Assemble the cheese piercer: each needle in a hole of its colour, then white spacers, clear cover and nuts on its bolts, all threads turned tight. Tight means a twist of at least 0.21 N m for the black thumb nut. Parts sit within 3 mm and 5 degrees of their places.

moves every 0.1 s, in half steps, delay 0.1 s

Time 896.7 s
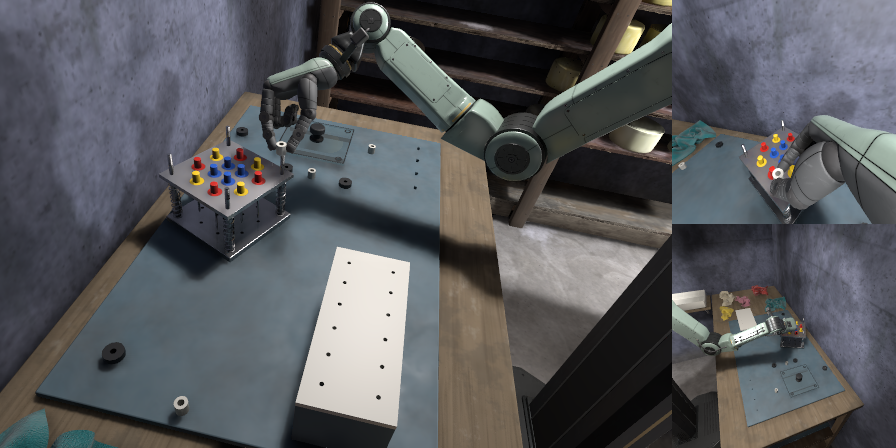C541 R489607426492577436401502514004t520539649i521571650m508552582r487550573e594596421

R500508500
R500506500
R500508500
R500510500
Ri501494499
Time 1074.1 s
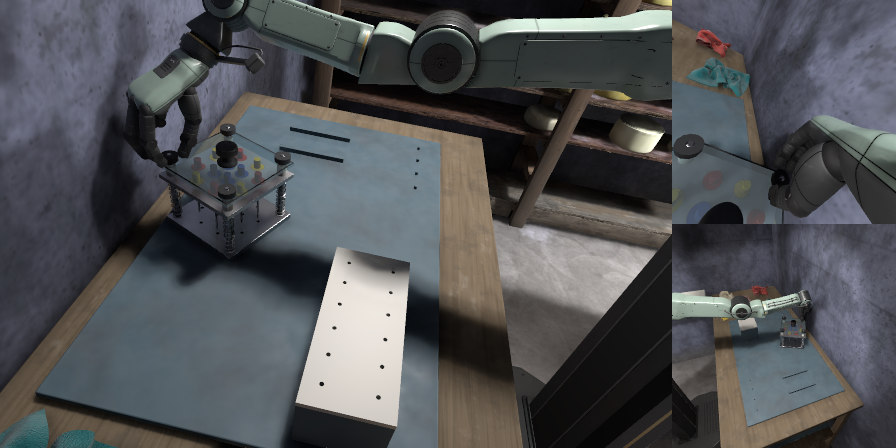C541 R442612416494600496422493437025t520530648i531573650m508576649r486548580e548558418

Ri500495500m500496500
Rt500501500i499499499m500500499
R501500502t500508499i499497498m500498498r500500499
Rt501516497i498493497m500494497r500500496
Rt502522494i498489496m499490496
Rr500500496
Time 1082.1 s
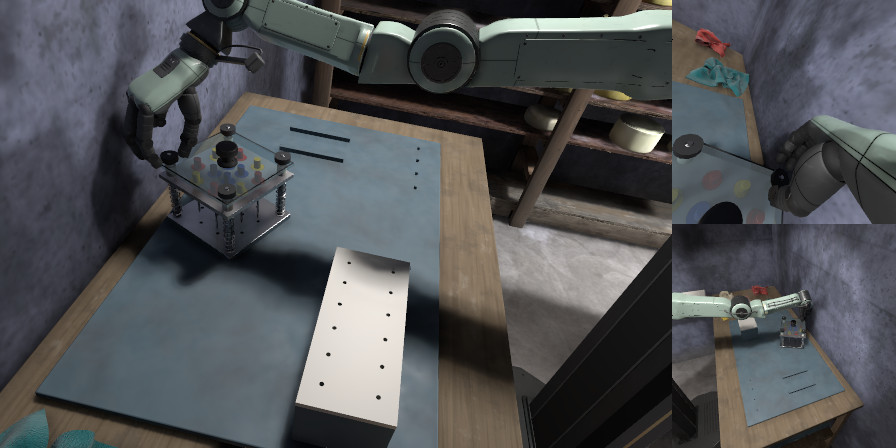C541 R442611416495600496422493438031t519530649i530581650m508581650r487549579e548557418

Rt500504500i500494500m500494500
Rt500499500i500494500m500494500
Ri500494500m500494500
Ri500494500m500499500
Ri500493500m500500499
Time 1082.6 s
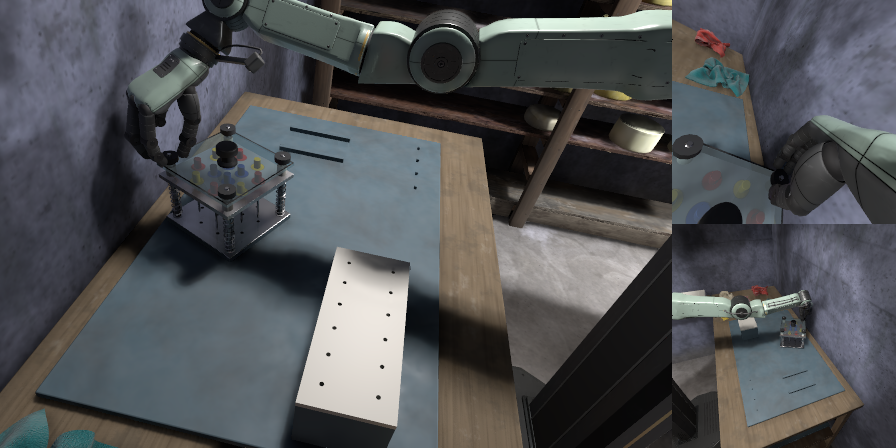C541 R442611416494600496422493438023t519530649i530572651m509574651r487549579e548557418

Rt500502500i500498499m500497499
Rt501510498i499495497m499493497r500500499
Rt502518496i498491496m499489496r500500496
Rt502524493i498488495m499487494
Rm499487495r500500496
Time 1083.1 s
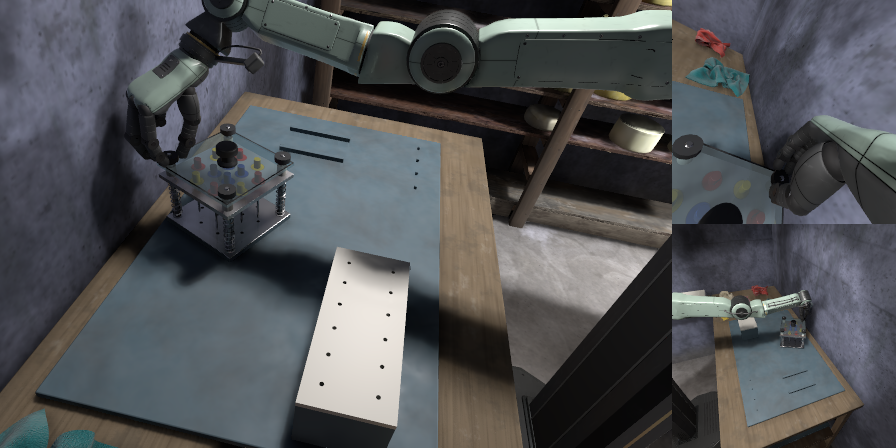C541 R442612416495600496422493438019t520532648i531569650m508573650r487549577e548557418

Rr500500497
Rr500500497
Ri498489496r500501497
hold
Rm500487494r500501497
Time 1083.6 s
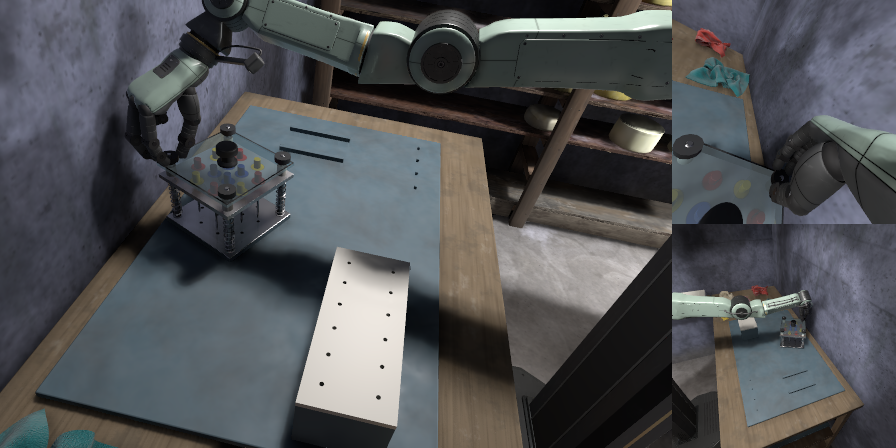C541 R442612416495600496422493438018t520533648i531568650m508573650r487549572e548557418

hold
R500498500500504500500r500501497
R500500500500516500500
R500500500500524500500
R500498500500526500500
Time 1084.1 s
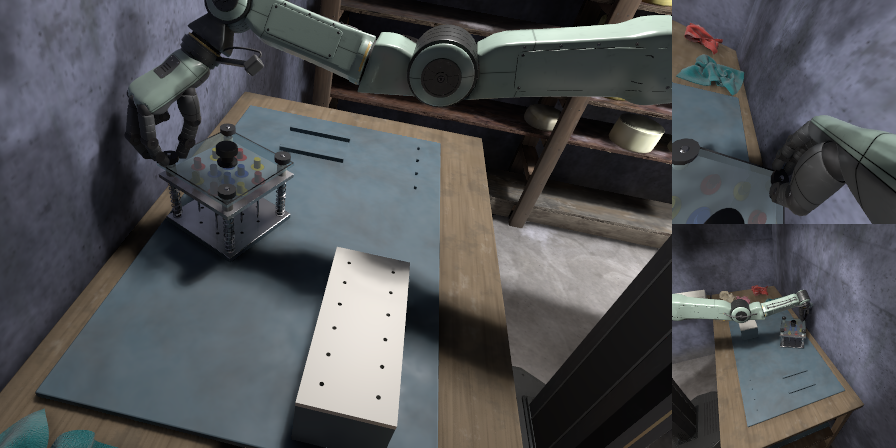C541 R442612416494600496417493444018t519533648i532568649m509574650r486551568e549562417

R499500498500528500500
R497500500500538500500
R497500500500550500500
R496500501501558502500t508523494i497492497m498485494r500501499
R494500502501560502500t511523494
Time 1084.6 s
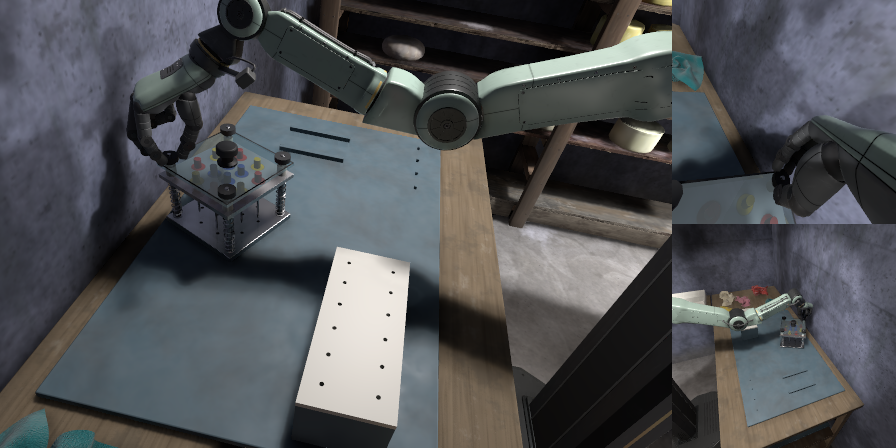C541 R441612416493600498403493477017t512533648i531566649m509574650r486551568e554578412

R494500502500560500500
R494500502500560500500t514524494
R495500504503560500500
R495500504503560500500t517524493
R494500505502562499500
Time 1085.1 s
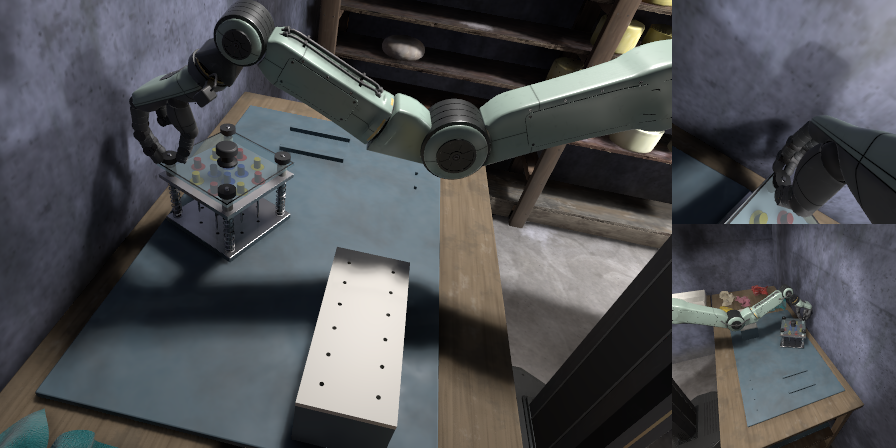C541 R441612415493600502406493532017t511533648i530564649m508574651r486552567e556584402

R496500508502562499500t511523493i499497499m499484492
R499500508502560499500
R503500510502558499500t497514496i500499500m499481491
R507500510503538498500t494511497i499494499m500486495
R512498506503516498500i499493498m500487495
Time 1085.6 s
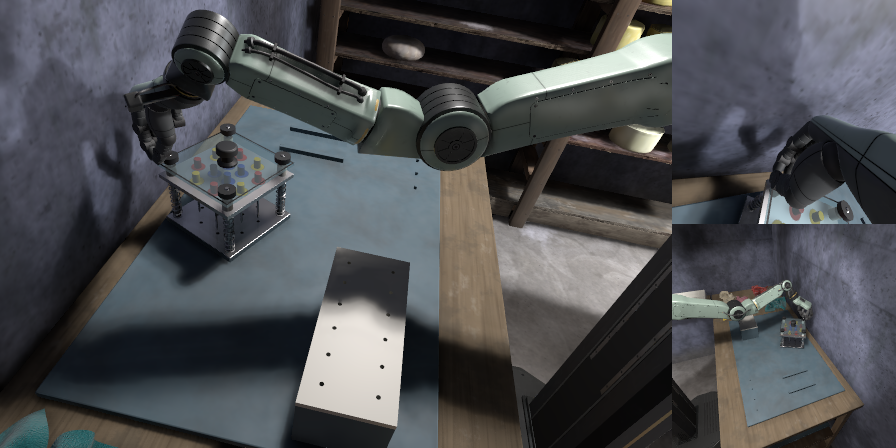C541 R438611416494600505435493576000t527547645i529562648m508571650r486552567e550574393

Rt495512496i499492498m499486495
R512502506t495513496i499492497m498484494
hold
R512502506500500497500t495506498i499499499m499491495r500499503
Rt493492501i502513501m499505498r500498506
R512504506t493481502i501519502m500514499r500497511
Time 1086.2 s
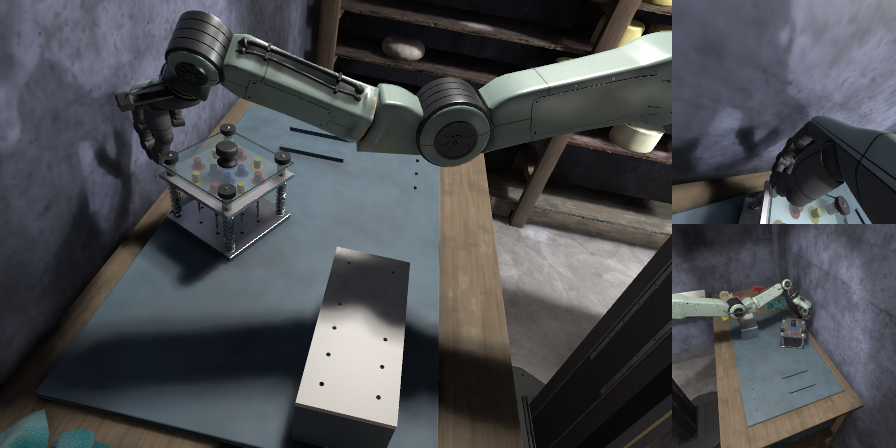C541 R438611416494600506437492578000t527546646i530561649m509571651r486551568e549572392

Rt492478502i501520501m500515499r500498509
Rt490477502i499515500m500511500r500499506
Rt491484501m499504500
Rt498497500
Rt502503500i500501500
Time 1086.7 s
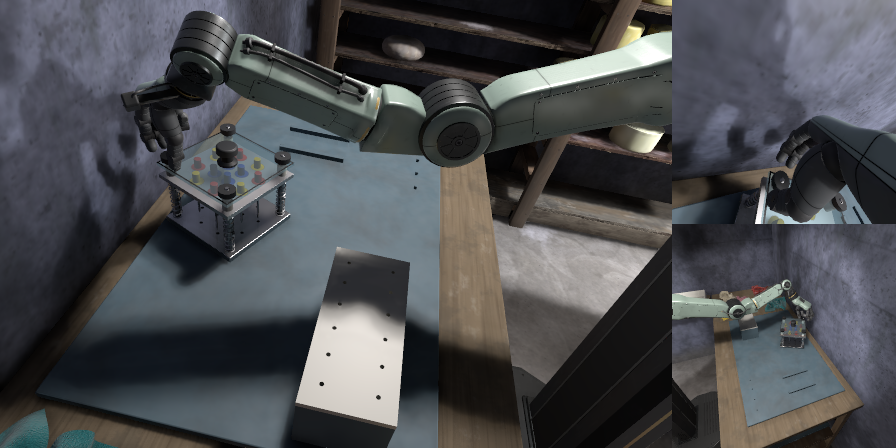C541 R440611417495600506438493578046t518521649i530586650m508587650r487548579e550573392

Rt502505500
hold
Rt501502500
R500498500
R500482500
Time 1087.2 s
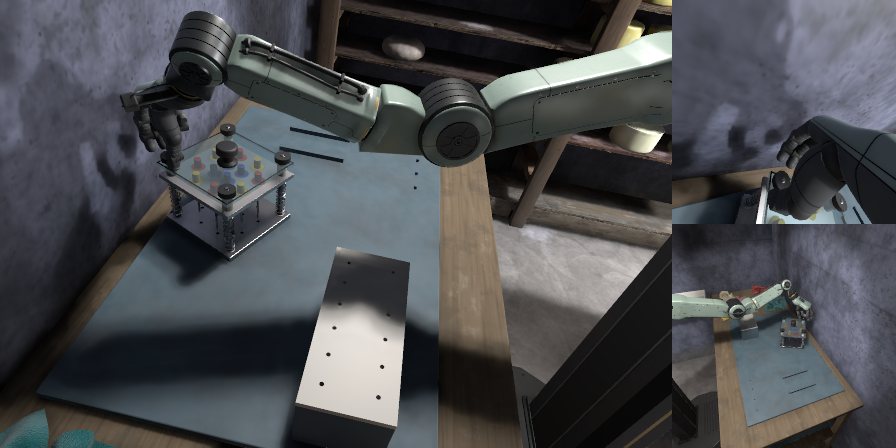C541 R440612417496600506438493578043t519525649i530587650m508587650r487548580e549573392

R500464500
R502456499500494500500
R505458496500484500500
R509464496500472500500
R511470494500460500500
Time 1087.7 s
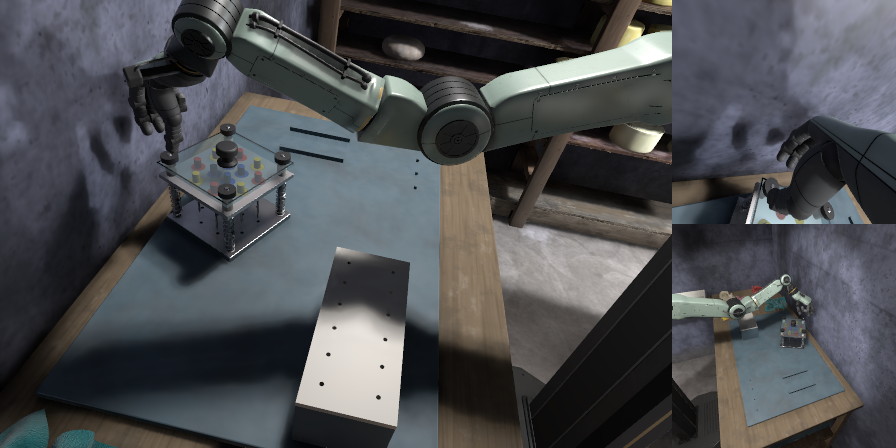C541 R440602416495600506431492572042t520526649i530587650m508587650r487548580e549572393

R516476491499454498500
R520480490499450498500
R520484487499448498500
R522486486500446500500
R525488484497444500500
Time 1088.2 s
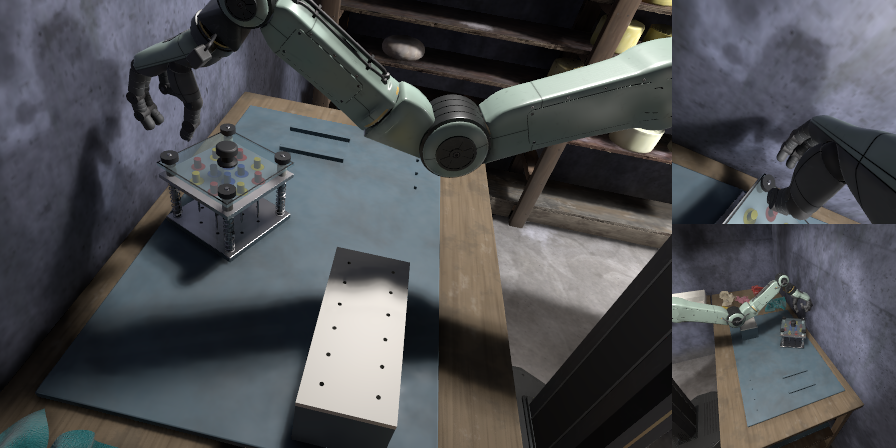C541 R445596413493600503406493533042t520526649i530587650m508587650r487548580e554581398

R528492484497444500500
R527494482499442498500
R527498482499442498500
R528500481497442500500
R530502483496442498500
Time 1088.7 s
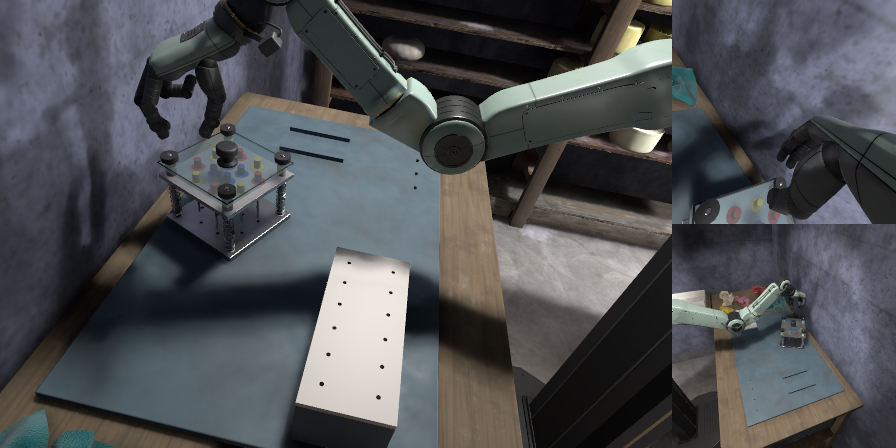C541 R453594408492600500403493479042t520526649i530587650m508587650r487548580e557585406

R528502484498442497500
R527504482499442498500
R528506481499442498500
R528506481499440498500
R527508482499442498500
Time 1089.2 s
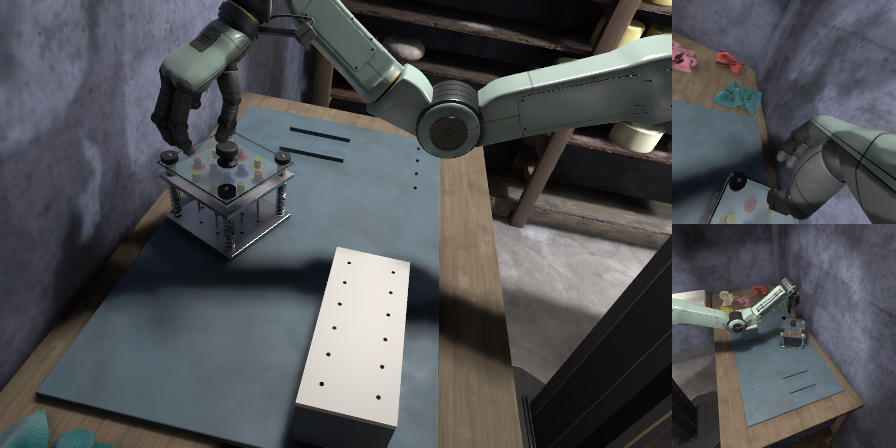C541 R461595403494600496429493430042t520526649i530587650m508587650r487548580e556581412

R525510484498442497500
R522512483498442497500
R521512484499444498500
R519514486499446498500
R516514488499450498500
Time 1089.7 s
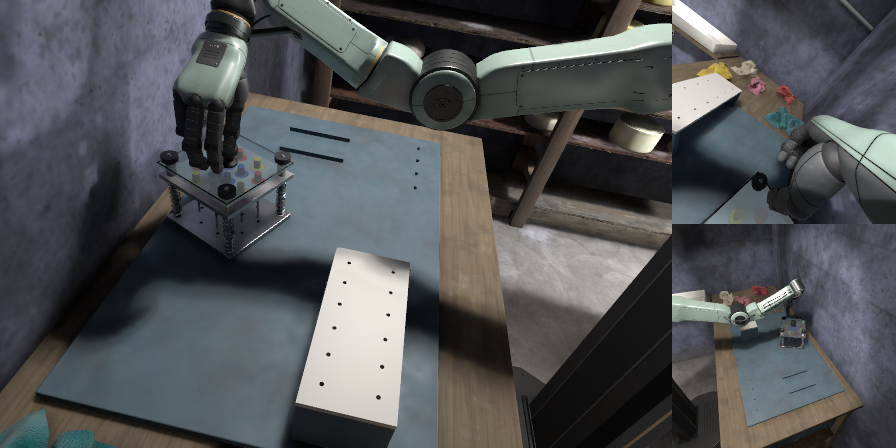C541 R468598398498600494477493403042t520526649i530587650m508587650r487548580e551570414

R511514492500458500500
R506514495500468500500
R503508498500482500500
hold
hold
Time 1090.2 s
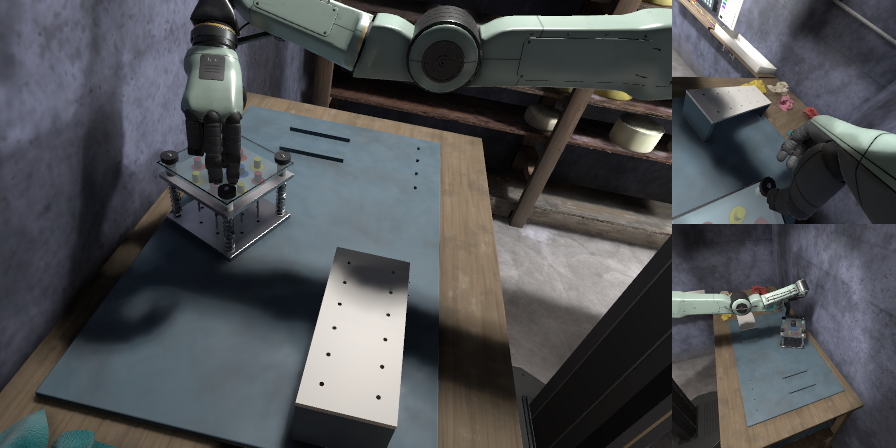C541 R470601396500600493507493401042t520526649i530587650m508587650r487548580e546555413

hold
R500516500
R500530500
R500538500
R500538500
R502532499
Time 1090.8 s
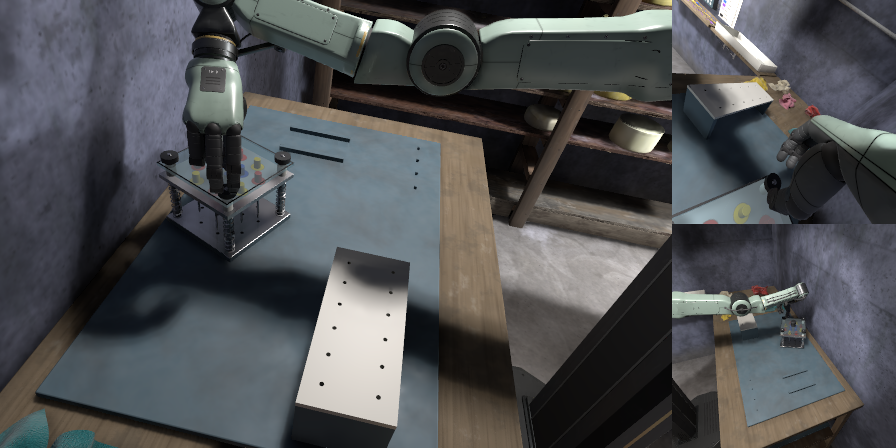C541 R470607396500600493507493400042t520526649i530587650m508587650r487548580e546556413

R500520500
R500510500
hold
hold
hold
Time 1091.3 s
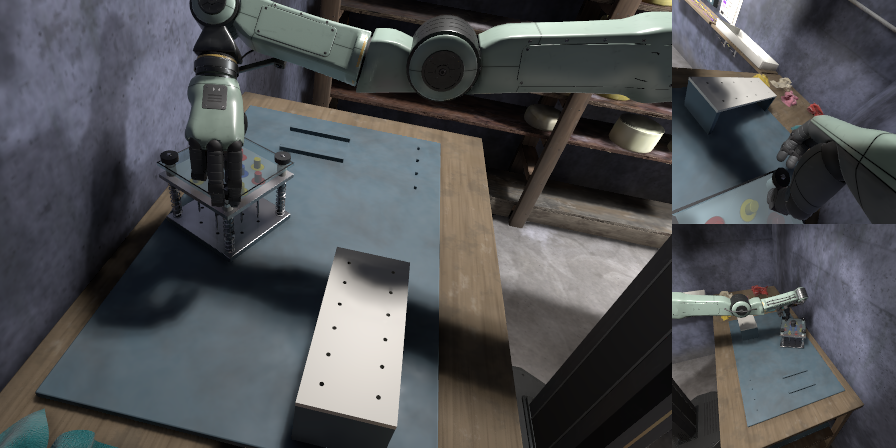C541 R470612396500600493507493400042t520526649i530587650m508587650r487548580e547558413

Rt500501500i500499500m500498500
Rt500504500i500496500m500495500
Rt500504500m500495500
Rt500504500i500496500m500495500
Rt500504500i500496500m500495500
Rt500504500i500496500m500495500
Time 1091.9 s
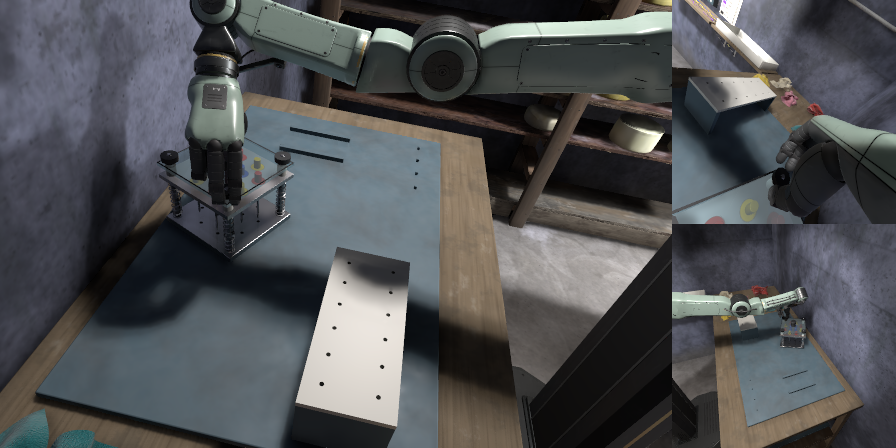C541 R470612396500600493507493400032t520530649i530582650m508581650r487548580e547558413

Rt500504500i500496500m500495500
Rt500504500i500496500m500495500
Rt500499500i500496500m500498500
Ri500496500m500500499
Ri500496500
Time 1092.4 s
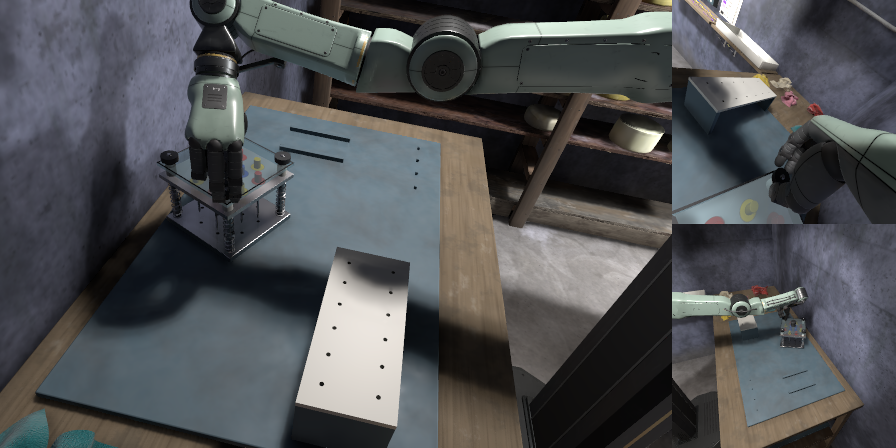C541 R470612396500600493507493400024t520533649i530576650m508576651r487548580e547558413

Ri500496500
Ri500495500
Rt500504499i500499499m500498499
Rt500510498i499497499m500496499r500501497
Rt501511498i499496499m500495499r500500496
Rt501512497i499494498m500495498
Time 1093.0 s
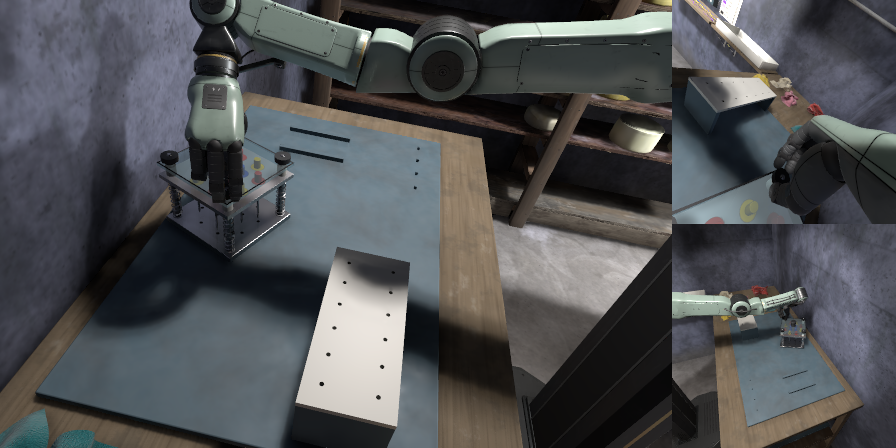C541 R470612396500600493507493400021t520534648i531572650m508576649r487548579e547558413

R500498500t501513496i499493497m500493497r500500497
Rt501514496i499493497r500500497
Rr500500497
Rr500501497
Rr500501497
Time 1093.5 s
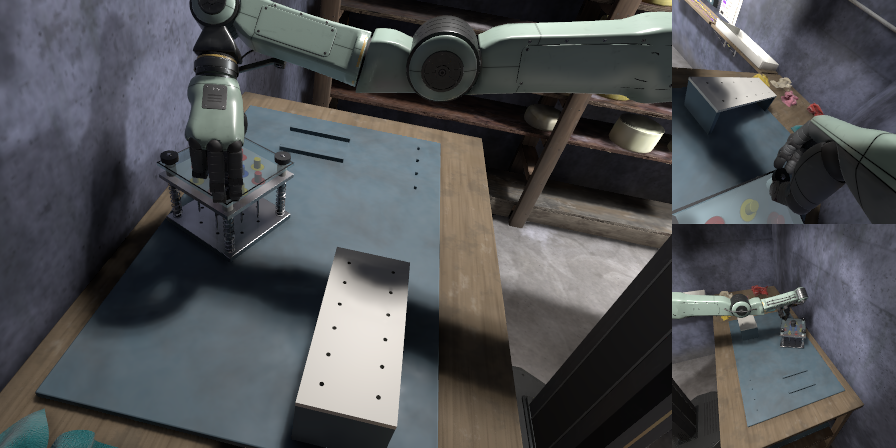C541 R470612396500600493507493400019t520535648i531572649m508575649r487548573e547558413

R500498500502502499500
R498498501502510499500r500501497
R500498500500520500500
R500498500498524501500t501515496i499493498m499492497r500501498
R500498500500524500500t502517495i499492497m499491496r500502499
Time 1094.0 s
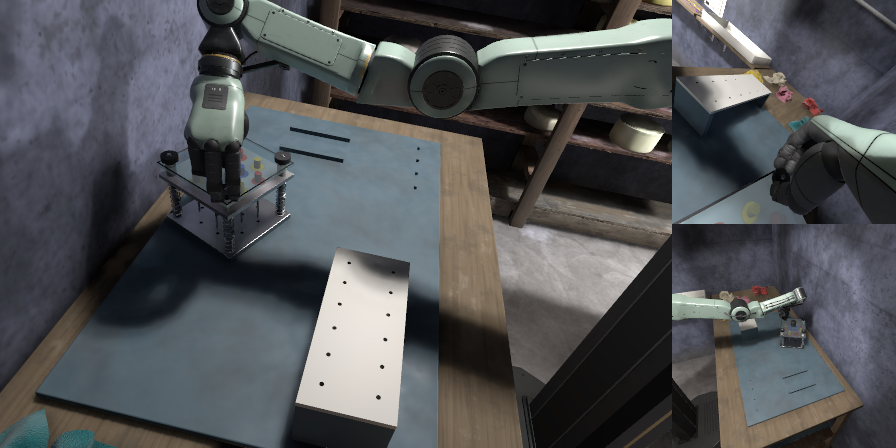C541 R470612396500600494496494400019t519535648i531571649m508576649r487550568e549565412

R499500498500524500500t503520494i498491497m499489496
R499498498500532500500
R499498498500542500500t504521494m499488495
R496498498500548500500t505521494i499491497
R496500498500554500500
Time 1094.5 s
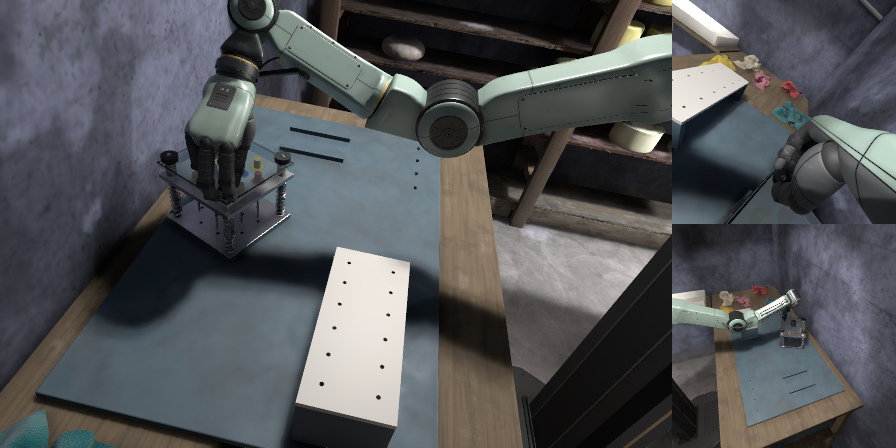C541 R470612396498600494466494406018t517536648i530570649m508576649r487552568e556581412

R496500498501560502500
R496498498501562502500
R494500499498564501500t508522494i498494498
R493500498498564501500
R493498498501564502500t511522494m500487495
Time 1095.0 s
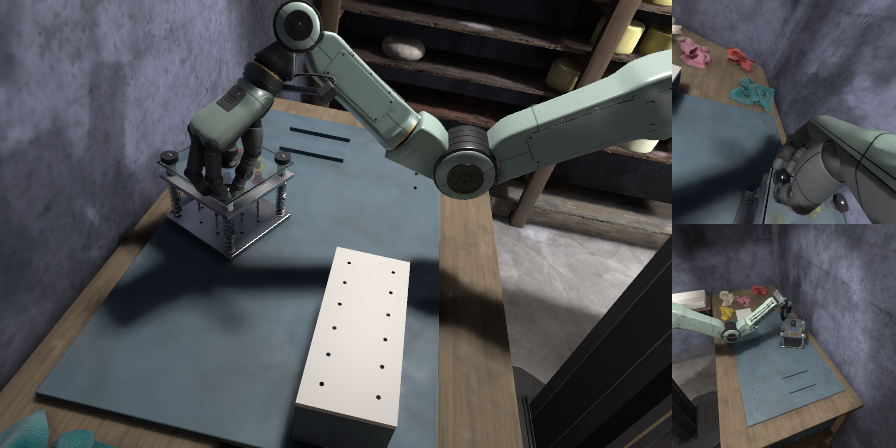C541 R470612396495600495421493439017t514536648i531569649m507576649r487552568e566598407

R492500499501564502500
R492500499501562502500t514522494
R493500500501562502500t515523493
R491500502500564500500t517523493
R491500502502566499500
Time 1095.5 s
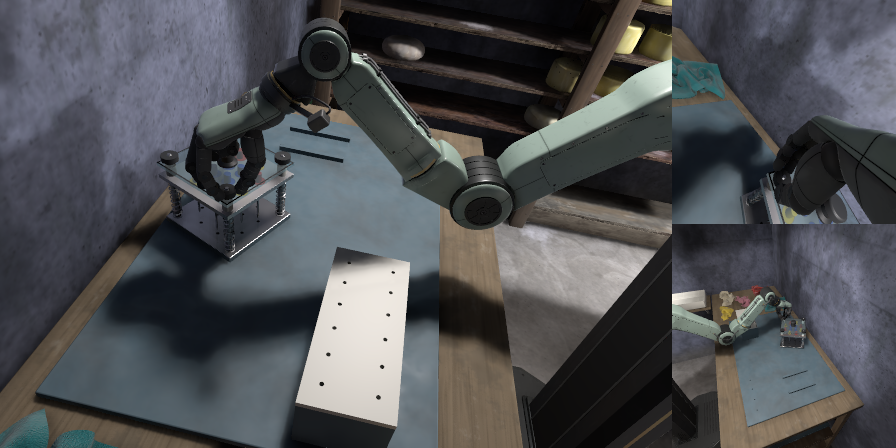C541 R470612395493600499401493492017t511535648i531567648m508576650r487552568e572606398

R492500503503566500500t519524493
R492500506503564500500t515525493i498496499m499485494
R494500509503564500500t505522493i499499500m499484493
R498500511503564500500t493513496i500497499m499488496
R503500510502564499500i500494498m499489496
